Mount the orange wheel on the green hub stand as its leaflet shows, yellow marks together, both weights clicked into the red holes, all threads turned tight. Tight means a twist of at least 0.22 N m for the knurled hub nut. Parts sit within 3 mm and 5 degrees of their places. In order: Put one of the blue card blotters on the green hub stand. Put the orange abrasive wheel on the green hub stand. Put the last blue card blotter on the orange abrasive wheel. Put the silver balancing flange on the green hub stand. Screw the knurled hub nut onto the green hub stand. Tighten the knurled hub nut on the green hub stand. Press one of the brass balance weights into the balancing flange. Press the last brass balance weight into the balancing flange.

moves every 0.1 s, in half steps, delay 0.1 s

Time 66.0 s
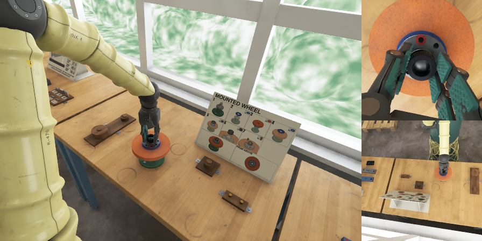C538 R475654414499600501401499515037e433517334

hold
hold
R500500500500480500500e523494493
R500500500500436500500
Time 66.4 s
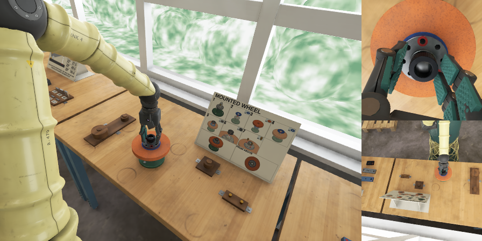C538 R476654414500600500401500513052e433517335

R500500500500402500500e594484474
R500498500500390500500
R500498500500390500500
R497500501500390500500e610502475
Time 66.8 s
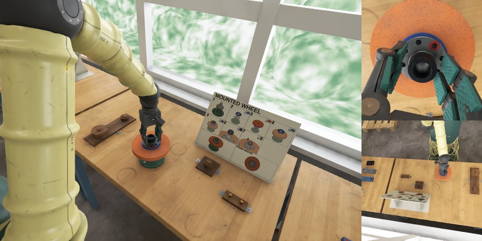C538 R476654414500600500417500444052e450515330

R497500501499392502500
R500500500499390502500
R500500500499390502500
R497500501500390500500e608526482
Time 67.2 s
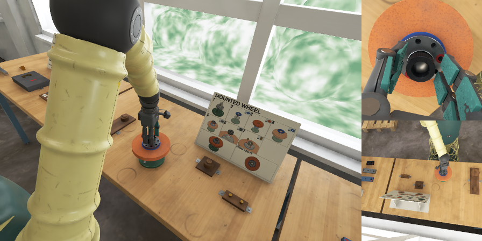C538 R476654414500600500486500401052e473516325

R500500500502392501500
R503500499501390503500
R500500500500392500500e598542491
R497500501500392500500
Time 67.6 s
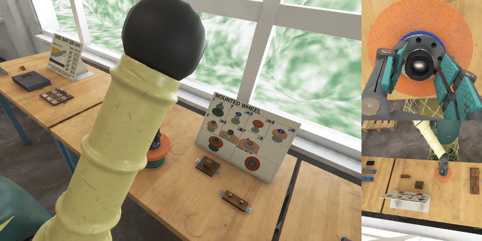C538 R476654414500600500564500423052e496523322

R497500501500390500500e589550494
R498500499500390500500
R498500499500392500500e579556498
R497500501500390500500
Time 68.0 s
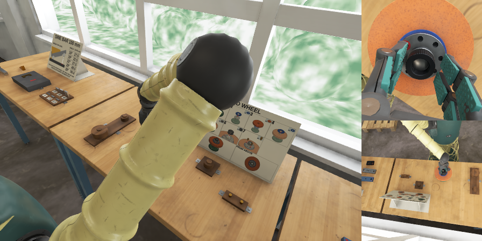C538 R476654414500600500600500495052e515533320

R500502500500390500500e568560500
R500500500500390500500
R500500500500390500500
R497500501500390500500e549554505
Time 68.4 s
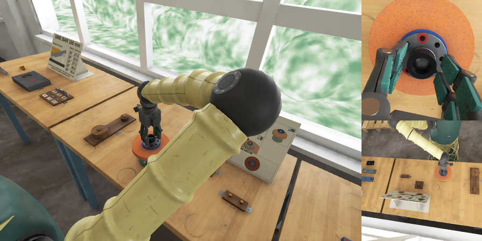C538 R476654414500600500570499571052e530546320

R497500501500390500500
R500500500499390502500e542552505
R498500499500392500500
R498502499500394500500e533546504
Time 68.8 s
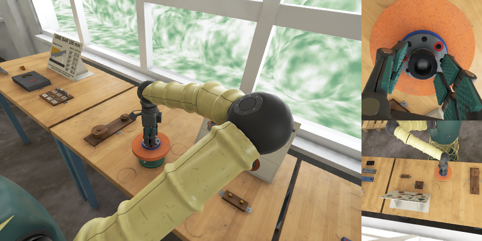C538 R476654414500600500494500600052e540557321

R497500501500396500500
R499500502500394500500e526542504
R500500500500394500500
R498500499500396500500e521538504
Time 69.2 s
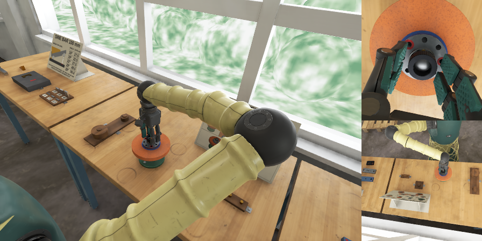C538 R476654414500600500424500566052e546566322

R499500502500406500500
R500502500500446500500
R498500499500482500500
hold
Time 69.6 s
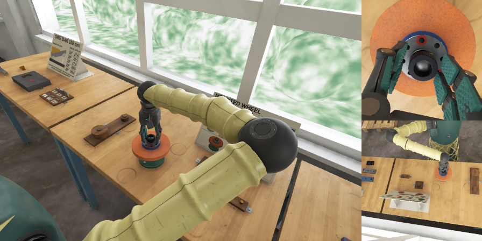C538 R476654414500600500401500517052e549572323

hold
R499500502500500500460
R500500500500500500460
R500500500500500500460
